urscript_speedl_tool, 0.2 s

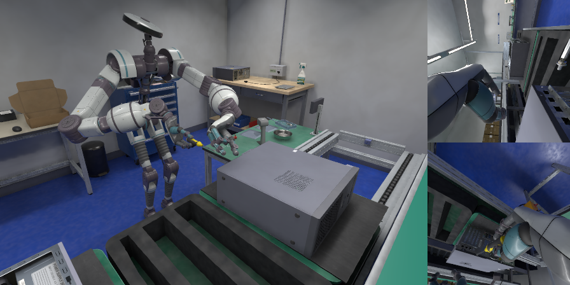R -113 457 1036, 77 1 -64, 11 98 14, 14, tips 21 40 153, 33 73 154, 8 75 154. L 52 388 781, 38 48 -79, 76 32 56, 24, tips 21 -27 153, 22 -89 155, 9 -54 93. Base. Camera 1496, 0 41 91, 100 1 0

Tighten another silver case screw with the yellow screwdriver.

speedl(in_tool([-0.010, -0.027, 0.005, -0.03, 0.04, -0.34]), a=5) # right
rq_move(254) # right
set_thumb([0.000, 0.000, 0.000]) # right
set_index([0.000, 0.000, 0.000]) # right
set_middle([0.000, 0.000, 0.000]) # right
speedl(in_tool([0.000, 0.000, 0.000, 0.00, 0.00, 0.00]), a=5) # left
rq_move(204) # left
set_thumb([0.000, 0.000, 0.000]) # left
set_index([0.000, 0.000, 0.000]) # left
set_middle([0.000, 0.000, 0.000]) # left
set_base([0.000, 0.000, 0.00])
